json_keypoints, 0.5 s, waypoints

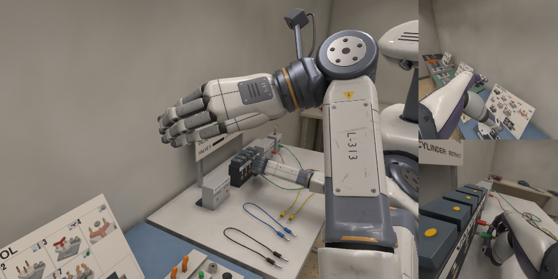R 643 -449 36, 42 -25 -87, -10 -97 23, 2, tips 18 34 106, 19 58 108, 6 45 63, -10 43 56, -22 42 51. L 343 433 615, 73 -16 -67, -41 -88 -24, 96, tips 15 12 123, 21 -106 124, 4 -106 125, -13 -107 122, -28 -104 102. Base. Camera 71 803 773, 52 -77 -37, -83 -56 -1
{"right": {"points": [592.5, -418.5, 139.9, 644.6, -437.9, 33.0, 642.4, -459.5, 38.1], "thumb": [18.4, 34.2, 106.2], "index": [18.6, 58.1, 108.0], "middle": [6.2, 44.8, 63.5], "ring": [-9.9, 42.7, 56.4], "little": [-21.8, 41.7, 51.3]}, "left": {"points": [255.1, 452.2, 695.1, 318.6, 382.4, 601.0, 366.4, 484.3, 629.1], "thumb": [15.0, 12.0, 123.1], "index": [21.1, -105.6, 124.2], "middle": [4.0, -106.2, 125.3], "ring": [-12.6, -106.9, 121.5], "little": [-28.2, -104.4, 102.2]}, "base": [0.0, 0.0, 0.000]}

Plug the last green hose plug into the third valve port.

{"right": {"points": [606.2, -416.1, 139.8, 658.2, -436.6, 33.1, 656.2, -456.0, 37.8], "thumb": [19.6, 48.8, 98.1], "index": [21.4, 45.0, 99.9], "middle": [6.2, 44.8, 62.7], "ring": [-9.9, 42.6, 56.0], "little": [-21.5, 41.8, 51.7]}}
